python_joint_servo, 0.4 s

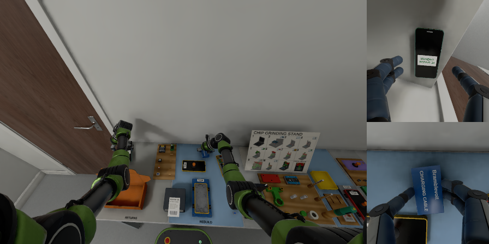R joints 0 24 55 44 -73 67, 655 -144 34, 27 3 -96, 10 -100 0, 48, tips 0 -32 145, 12 32 147, -12 33 147. L joints 15 33 52 -40 -86 -85, 618 437 91, 1 0 -100, -28 96 0, 92, tips 0 55 146, 12 -54 147, -12 -54 147. Torso joints 739. Base. Camera 115 3 942, 67 2 -74, 3 -100 0
right.servo_j([0.001, 0.425, 0.952, 0.761, -1.281, 1.177])
right.gripper.move(0.048)
right.move_thumb(0.000, -0.032, 0.145)
right.move_index(0.012, 0.032, 0.147)
right.move_middle(-0.012, 0.033, 0.147)
left.servo_j([0.261, 0.568, 0.916, -0.698, -1.507, -1.492])
left.gripper.move(0.092)
left.move_thumb(0.000, 0.055, 0.146)
left.move_index(0.012, -0.054, 0.147)
left.move_middle(-0.012, -0.054, 0.147)
torso.move(0.739)
base.move(0.000, 0.000, 0.000)

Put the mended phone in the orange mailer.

right.servo_j([-0.025, 0.303, 1.300, 0.706, -1.384, 1.355])
right.gripper.move(0.033)
right.move_thumb(0.000, -0.025, 0.144)
right.move_index(0.012, 0.026, 0.146)
right.move_middle(-0.012, 0.027, 0.146)
left.servo_j([0.259, 0.558, 0.871, -0.706, -1.441, -1.444])
left.move_thumb(0.000, 0.055, 0.145)
left.move_index(0.012, -0.053, 0.146)
left.move_middle(-0.012, -0.053, 0.146)
